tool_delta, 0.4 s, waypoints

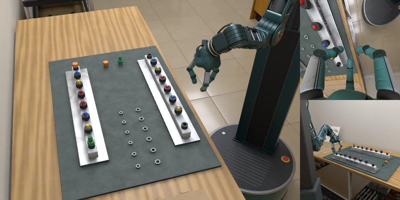R 196 788 998, -7 100 3, 87 8 -49, 38, tips 0 -28 153, 24 14 152, -24 14 152. Base. Camera 1804, 0 66 75, 100 0 0

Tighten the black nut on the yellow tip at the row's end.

R402457546475496488501t500500500i501500500m499500500
